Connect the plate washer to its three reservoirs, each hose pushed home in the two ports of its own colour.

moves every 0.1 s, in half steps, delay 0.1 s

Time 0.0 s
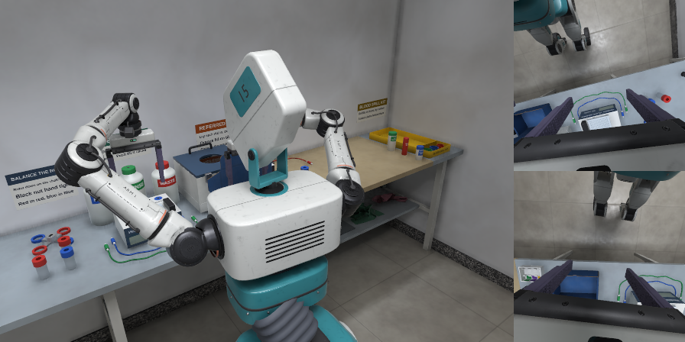C524 R483645557500600500410500456128e558590556 L399623513500600500410500456128e394572440

hold
R500494500 L500496500
R500482500e500482500 L500482500e500482500
R500466500e500464500 L500466500e500464500
R500454500e500456500 L500454500e502456501
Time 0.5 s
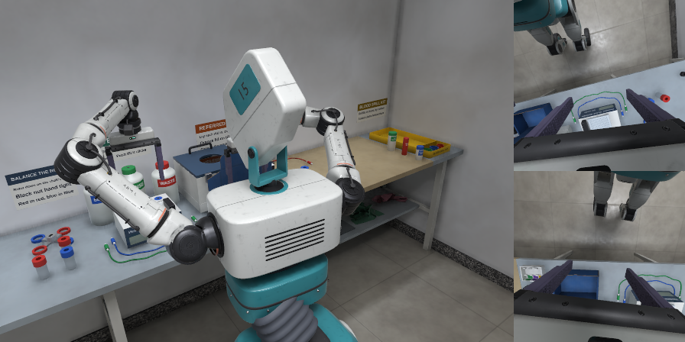C524 R483642557500600500410500456128e557588556 L399620513500600500410500456128e394571440

R500452500e498458499 L500450500e502456501
R500452500e498456499 L500452500e502456501
R500456500e500458500 L500456500e500458500
R500460500e500460500 L500460500e500460500
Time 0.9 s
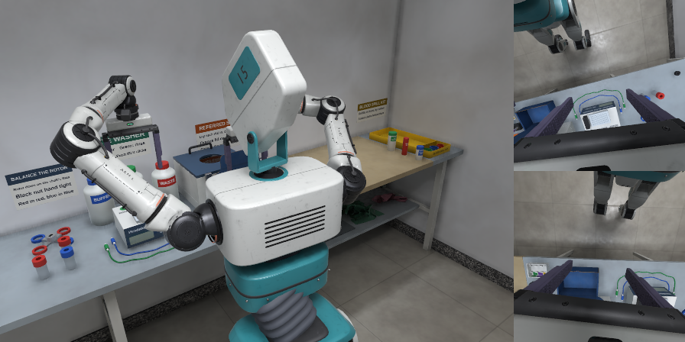C524 R483631557500600500410500456128e557578556 L399609513500600500410500456128e395561440

R500466500e500462500 L500466500e498462499
R500478500e502468501 L500478500e497468497
Le496484499
hold
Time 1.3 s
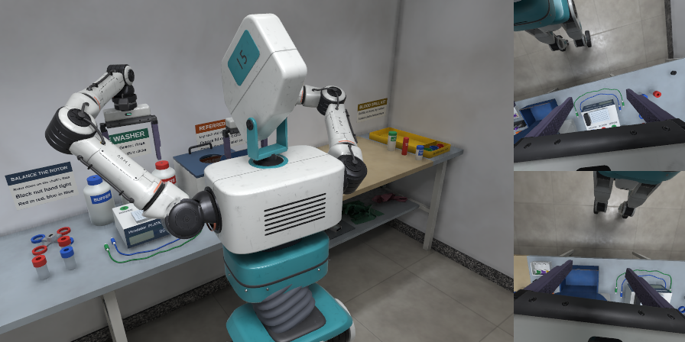C524 R483625557500600500410500456128e557570556 L399603513500600500410500456128e394552440

hold
hold
hold
B502500497
B512500486
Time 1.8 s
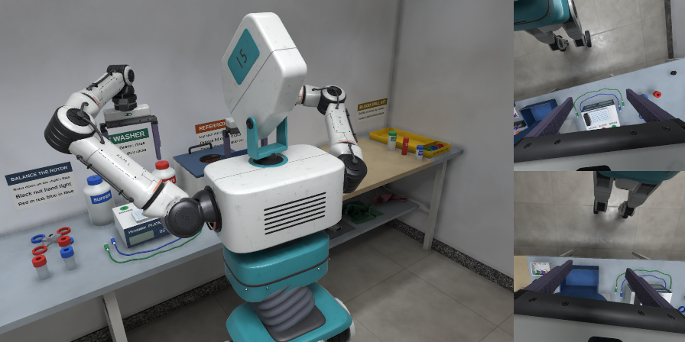C524 R483625557500600500410500456128e558570556 L399603513500600500410500456128e394552440

B528499469
L499502510 B542498453
R502504510 B551498442
B554497438
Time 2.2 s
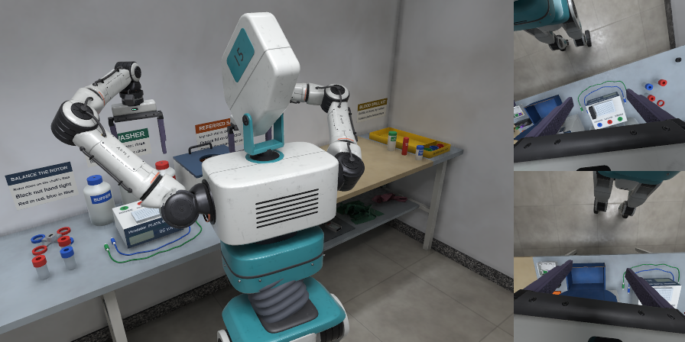C524 R488625568500600501407500464128e562570561 L400603532500600501407500464128e389552460

B552497441
B544498450
B532499463
R498498496 B516499481
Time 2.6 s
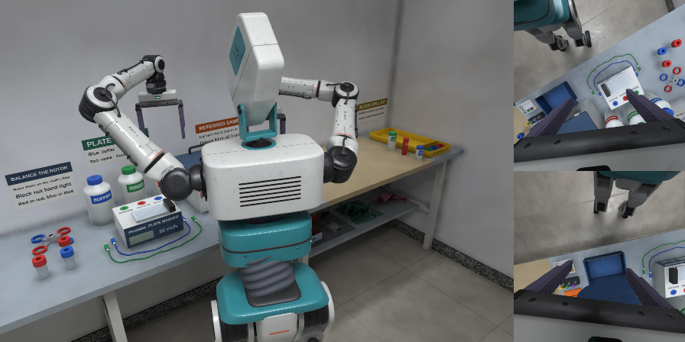C524 R502626592500600500402500481128e574570571 L409603573500600500402500481128e385552503

L499498492 B506499500
R498496493 L498498490 B507500517
B516501533
R493504505 B526501546
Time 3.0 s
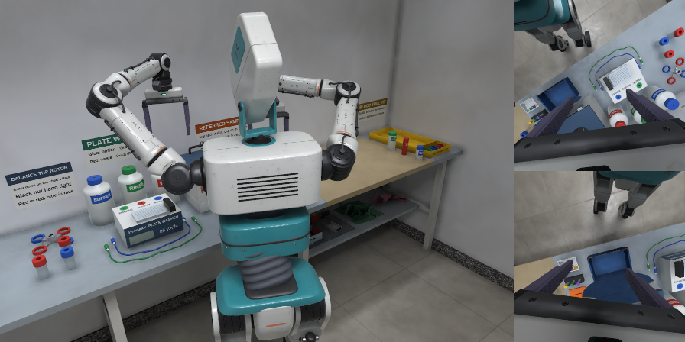C524 R503625597500600500402500482128e574570576 L410603578500600500402500483128e384552510

R495504506 L496504505 B533502557
B537502564
B539502568
R498500499 B539502568
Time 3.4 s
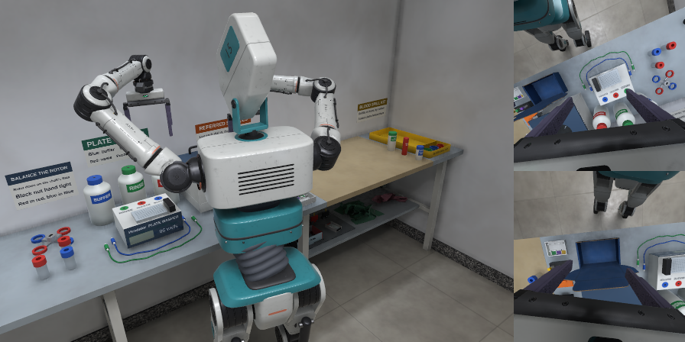C524 R480625610500600500406500466128e554570600 L392603575500600500406500466128e379552503

B537503564
B532502557
L500498497 B526501546
B518501533
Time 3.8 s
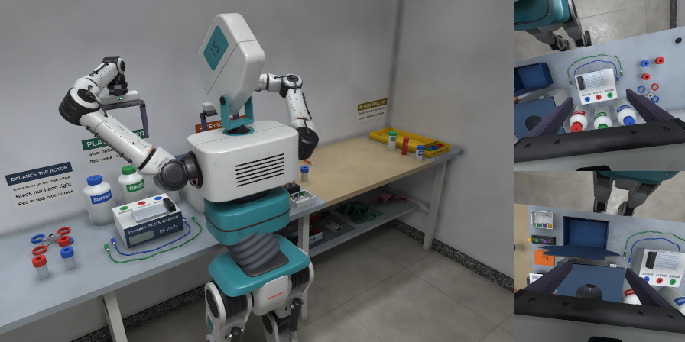C524 R452626619500600500415500448128e526570625 L371603568500600500414500448128e373552495

L504498501 B509500517
R503498500
R506498500
hold
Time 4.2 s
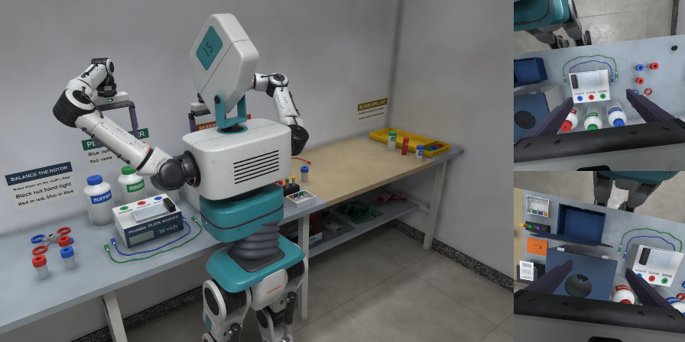C524 R442625621501600500418501443128e516570632 L366603565500600500418500443128e372552492

hold
hold
R479516482510502506460 L476518488513500509460
R459534462521502513460 L451538474527500518460
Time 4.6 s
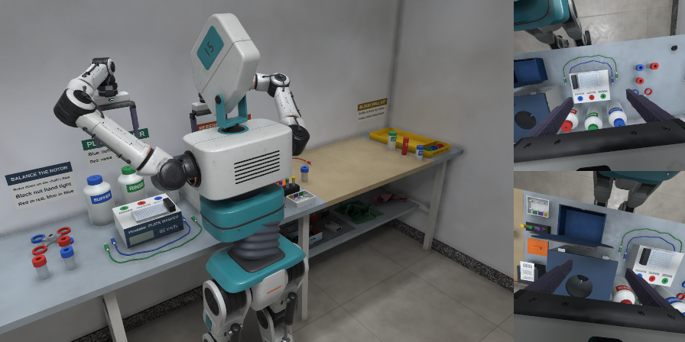C524 R443625621500600500418500443128e517570631 L366603565500600500418500443128e372552492

R447560452528502516460 L438568465537502524460
R447580457531504519460 L438592471542502528460
R456584465527502518460 L450596478537502524460
R464578469521502515460e451500484 L460588482530502520460
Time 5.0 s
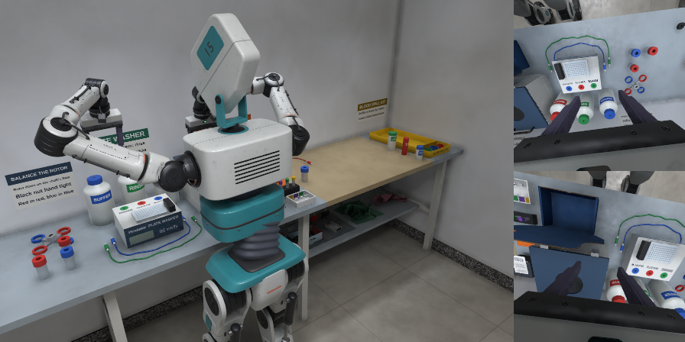C524 R433638612489597520417502445079e509569629 L354617559483595526417500444084e365569468

R468572473518502516500 L465584483526500519477
R471568475517502514500 L469584487523500517500
R473566477515502510500 L471582488522500514500e522694471
R474572481515502510500 L471592485520500514500e554684470
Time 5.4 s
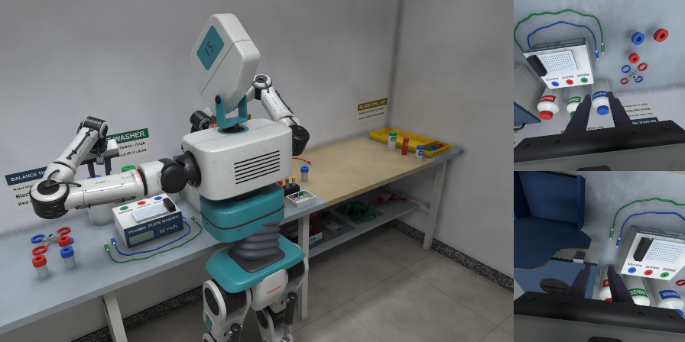C524 R425654606479591535416501446039e497570626 L346637555471584546417501445040e362607455

R477582480515502510500 L470610482520498514500e589666463
R482586482511500509500 L476618488516498512500
R486584488508500507500 L484624488509500508500
R492582493 L490626494506500505500
